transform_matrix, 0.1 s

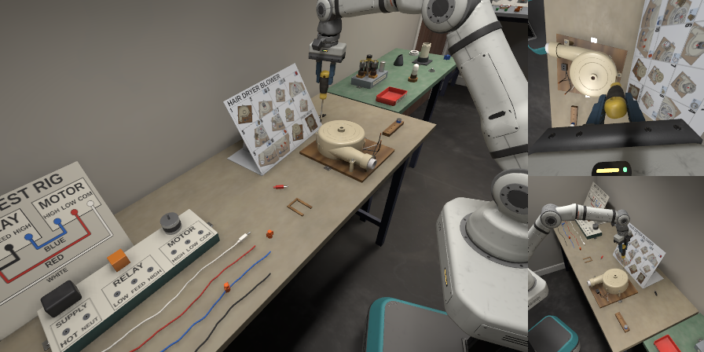R 561 -415 289, 4 -3 -100, 99 -13 4, 32. Base. Camera 395 580 701, 31 -70 -64, -94 -33 -8
matrix: 0.133 0.990 0.039 0.561 0.991 -0.131 -0.034 -0.415 -0.028 0.043 -0.999 0.289; gripper: 0.032
base: 0.000 0.000 0.000

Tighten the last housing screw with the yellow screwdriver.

matrix: -0.340 0.940 0.034 0.540 0.939 0.341 -0.032 -0.395 -0.042 0.021 -0.999 0.294; gripper: 0.022
